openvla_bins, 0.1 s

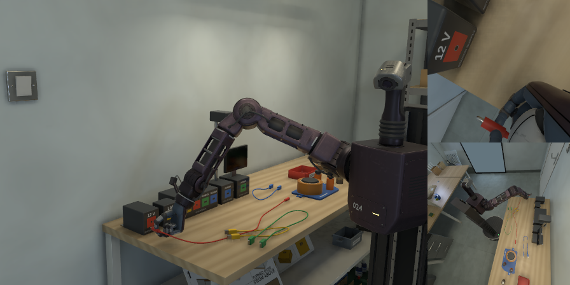R -180 274 1294, -81 43 -40, 24 86 46, 1, tips 15 29 90, 16 47 92, 5 38 53, -8 35 47, -18 35 43. Base. Camera 574, 1 -98 -20

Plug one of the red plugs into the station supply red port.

129 127 134 128 128 128 2 128 128 128 128 128 128 128 128 128 128 128 128 128 128 128 128 128 128
